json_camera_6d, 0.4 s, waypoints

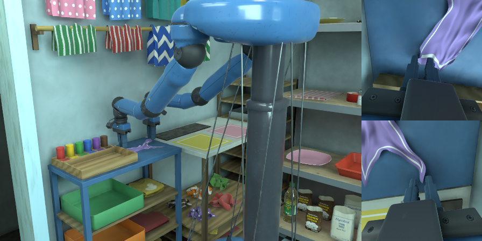R -167 93 1959, -1 98 21, -73 -15 67, 16. L -305 130 1814, 4 96 27, 73 16 -66, 16. Base. Camera 1323, -1 -97 -24
{"right": {"position": [-0.167, 0.093, 1.959], "rotation": [-0.682, 0.152, -0.715, -0.731, -0.151, 0.665], "gripper": 0.016}, "left": {"position": [-0.305, 0.130, 1.814], "rotation": [0.681, -0.217, 0.699, 0.732, 0.156, -0.664], "gripper": 0.016}, "base": [0.000, 0.000, 0.000]}

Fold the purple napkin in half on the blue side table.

{"right": {"position": [-0.161, 0.076, 1.938], "rotation": [-0.594, 0.168, -0.786, -0.804, -0.130, 0.580], "gripper": 0.056}, "left": {"position": [-0.298, 0.112, 1.804], "rotation": [0.578, -0.237, 0.781, 0.815, 0.132, -0.564], "gripper": 0.030}, "base": [0.000, 0.000, 0.000]}
